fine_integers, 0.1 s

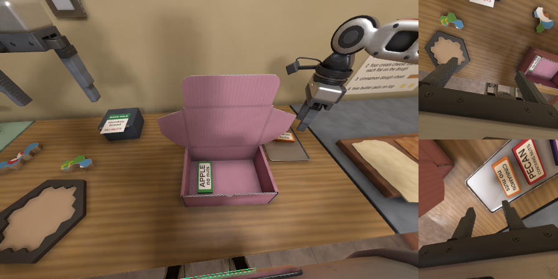R 409 -319 937, -7 5 -100, 86 -50 -9, 52. L 369 237 1081, 0 0 -100, 0 -100 0, 110. Base. Head -6 48. Camera 118 -8 1213, 66 -7 -74, -11 -99 0
40890,-31931,93707,-26486,-15301,531,5165,36936,23710,108109,-31409,-5,3,11000,0,0,0,-1060,8386

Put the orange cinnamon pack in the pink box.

44756,-32517,91108,-25212,-17493,715,5165,36945,23722,108113,-31412,-4,13,11000,5,2,3,-1069,8380
